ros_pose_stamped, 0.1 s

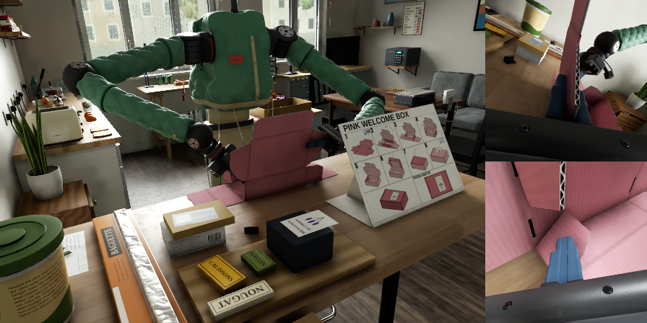R 734 -265 59, 31 58 -75, -27 81 52, 0. L 788 -50 166, 5 -100 -1, -96 -6 26, 2. Base. Camera 1709 -648 526, -87 34 -36, 38 92 -5
right_pose: {position: {x: 0.7342, y: -0.2645, z: 0.0587}, orientation: {x: -0.086, y: 0.932, z: 0.294, w: 0.193}}
right_gripper: {position: 0.0000}
left_pose: {position: {x: 0.7883, y: -0.0498, z: 0.1661}, orientation: {x: 0.576, y: -0.417, z: 0.443, w: 0.546}}
left_gripper: {position: 0.0024}
base: {forward: 0.0000, left: 0.0000, turn_left: 0.000}

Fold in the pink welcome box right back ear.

right_pose: {position: {x: 0.7250, y: -0.3014, z: 0.0562}, orientation: {x: -0.057, y: 0.934, z: 0.330, w: 0.122}}
right_gripper: {position: 0.0180}
left_pose: {position: {x: 0.7849, y: -0.0509, z: 0.1550}, orientation: {x: 0.574, y: -0.417, z: 0.445, w: 0.547}}
left_gripper: {position: 0.0000}
base: {forward: 0.0001, left: 0.0001, turn_left: 0.000}
